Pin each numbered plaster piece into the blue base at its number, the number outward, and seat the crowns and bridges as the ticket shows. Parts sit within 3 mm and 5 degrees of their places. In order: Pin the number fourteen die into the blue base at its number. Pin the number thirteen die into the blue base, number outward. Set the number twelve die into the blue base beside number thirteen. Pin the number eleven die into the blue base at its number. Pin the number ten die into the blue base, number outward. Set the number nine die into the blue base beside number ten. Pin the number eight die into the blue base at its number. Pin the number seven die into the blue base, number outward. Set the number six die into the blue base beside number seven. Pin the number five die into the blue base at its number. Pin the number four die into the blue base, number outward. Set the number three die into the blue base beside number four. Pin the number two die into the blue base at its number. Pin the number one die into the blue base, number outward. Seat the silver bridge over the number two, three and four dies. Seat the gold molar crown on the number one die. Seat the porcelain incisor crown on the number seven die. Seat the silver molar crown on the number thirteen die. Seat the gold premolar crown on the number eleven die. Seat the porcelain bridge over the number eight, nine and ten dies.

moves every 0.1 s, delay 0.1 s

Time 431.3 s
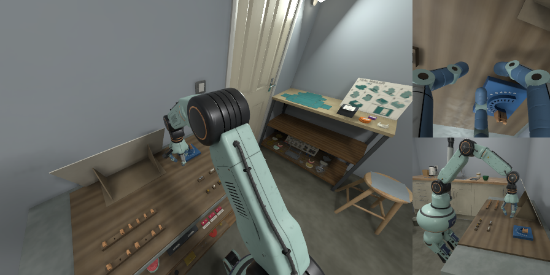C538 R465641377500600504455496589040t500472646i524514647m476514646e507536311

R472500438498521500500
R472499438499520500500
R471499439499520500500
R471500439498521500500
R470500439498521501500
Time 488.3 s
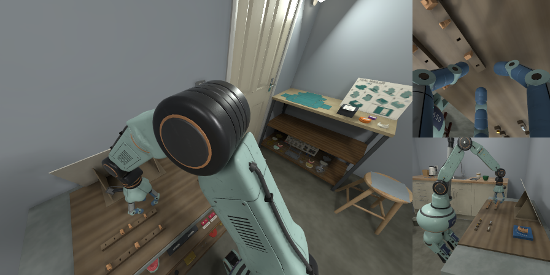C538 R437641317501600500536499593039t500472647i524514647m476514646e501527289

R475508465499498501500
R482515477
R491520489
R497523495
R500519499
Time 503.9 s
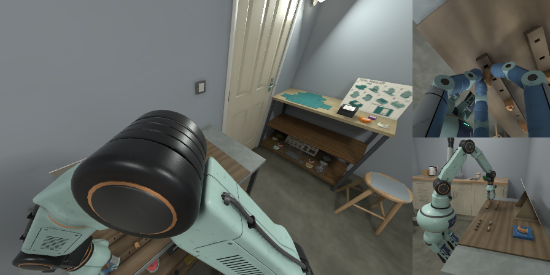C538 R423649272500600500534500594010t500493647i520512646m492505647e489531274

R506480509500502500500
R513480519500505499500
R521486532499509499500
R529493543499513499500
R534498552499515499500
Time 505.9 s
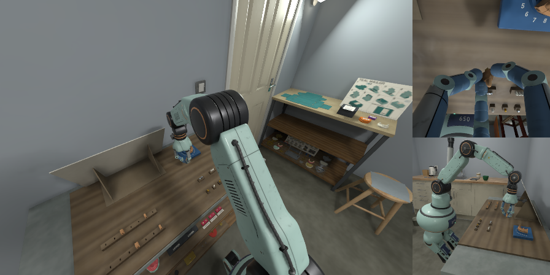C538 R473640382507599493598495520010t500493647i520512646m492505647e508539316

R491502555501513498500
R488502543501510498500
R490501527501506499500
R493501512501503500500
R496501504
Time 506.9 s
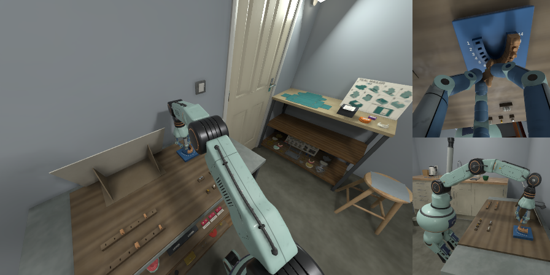C538 R469640406508599492600492501010t500493647i520512646m492505647e503565335

R500510500
R500510500501500500500
R501510499
R501508499
R501506499
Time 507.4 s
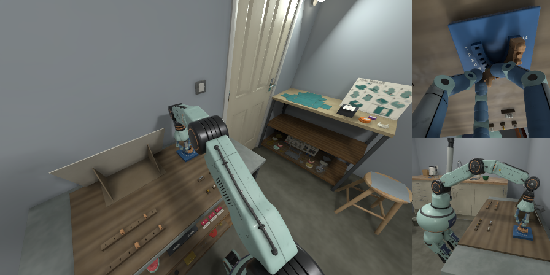C538 R469645406508599493600492500010t500493647i520512646m492505647e503565334

R501504500
R501502500
R501502500
R500503500
R500504500
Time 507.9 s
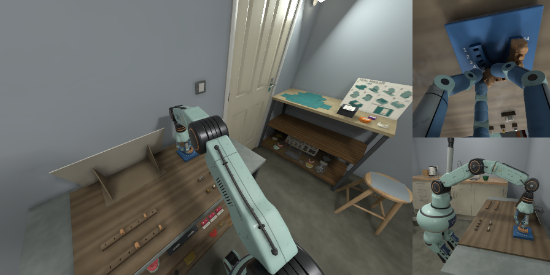C538 R470647406508599493600492500010t500493647i520512646m492505647e503565335

R500504500
R500504500
R500503500
hold
hold
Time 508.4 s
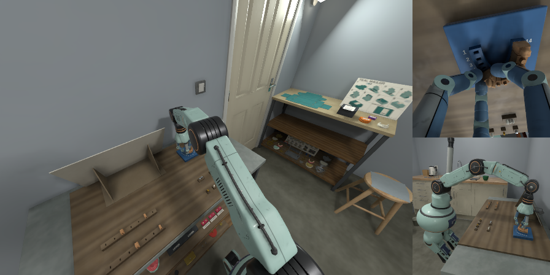C538 R469649406508599493600492500010t500493647i520512646m492505647e503565335

R500501500t500499500i499499500m500500499
R500502500t500491501i501501500m493504500
Rt500482500i503502500m487507500
Rt500484500i504502500m485508500
Rt500487500
Ri504502501
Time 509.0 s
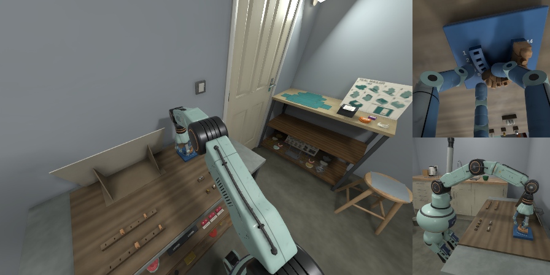C538 R469649406508599493600492500029t500479646i522512646m481511647e502566335

hold
R500498500t500499500i503503501
R500492500
R501486499
R502481496499499500500
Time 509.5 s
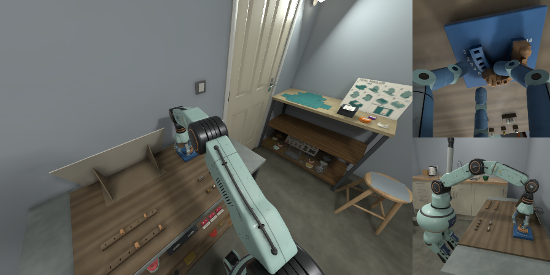C538 R469648405508599493600492500040t500472647i525514647m476514647e503565335

R503481488499496500500i499500500
R506489473500491501500i499499500
R507495458500486502500
R505497444499481503500
R501499436499478503500
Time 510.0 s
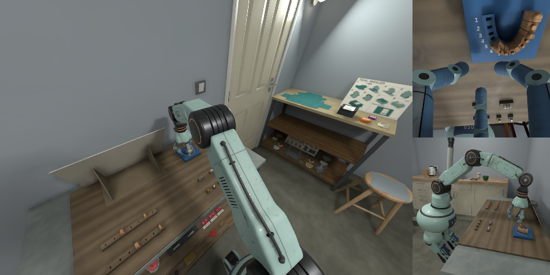C538 R472641394508600494599493513040t500472647i525514647m475514647e505550325

R497499431499477502500
R494499432499478502500
R491500434499478503500
R489500434499477502500
R488500433500477502500
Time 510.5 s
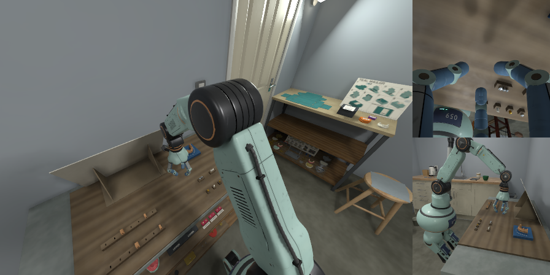C538 R470641358504600497585498553040t500472647i525514647m475514647e510529303

R486499434500478502500
R485499432499477502500
R485500436499478502500
R484501438499478502500
R485503444500481502500
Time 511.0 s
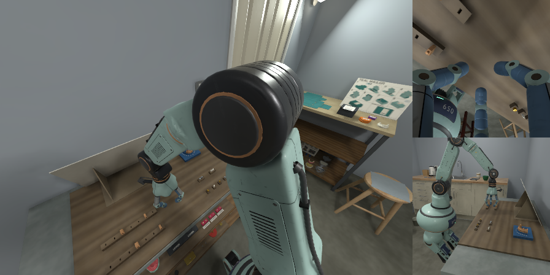C538 R462641321502600500555499584040t500472647i525514647m475514647e514520286

R489510460500486501500
R493516475499491501500
R496521488
R498522496499499500500
R499518500
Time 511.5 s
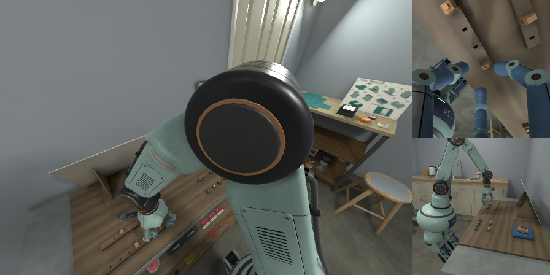C538 R457647302500600500533500594040t500472647i525514647m475514647e512520282

R500512500
R500506500
hold
hold
R501500500
Rt500505500i495497500m504498500
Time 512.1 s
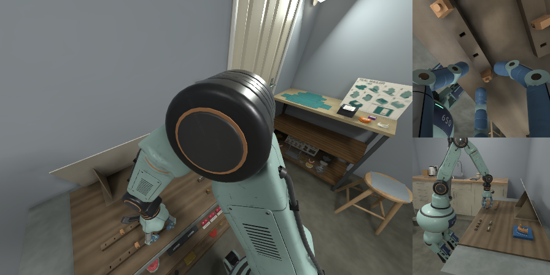C538 R457653301500600500533500594040t500472647i525514647m475514647e507522284

hold
Rt500505500i495497500m504498500
Rt500505500i495497500m504498500
Rt500505500i499499500m504498500
Rt500505500m504498500
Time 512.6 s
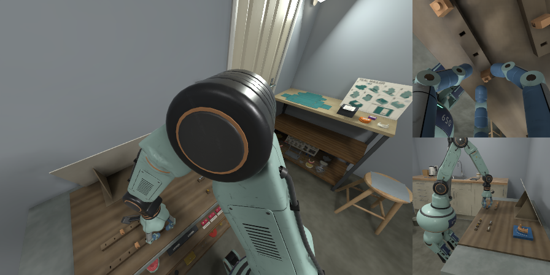C538 R457653301500600500533500594029t500479647i520511647m480511647e507522283

Rt500505500i500500499m504498500
Rt500505500m504497500
Rt500505500m504497500
Rt500505500m505497500
Rt500505500m505498500
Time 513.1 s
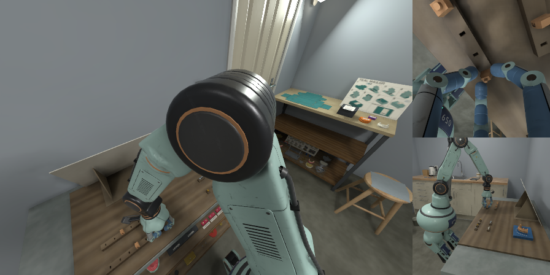C538 R457653301500600500533500594019t500487647i520511647m486508647e507522283

Rt500505500m505498500
Rt500506500m505497500
Rt500500499m505497500
Rt500502499i498498499m502499499
hold
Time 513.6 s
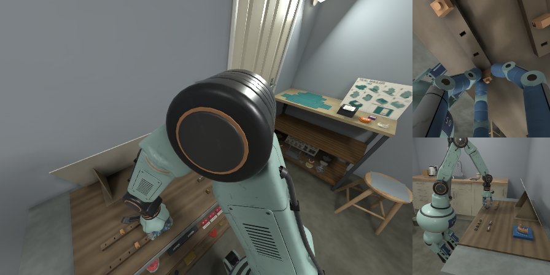C538 R457653301500600500533500594011t500492647i520512647m492505648e507522284

hold
Ri498499499
hold
R500498501
R500496501
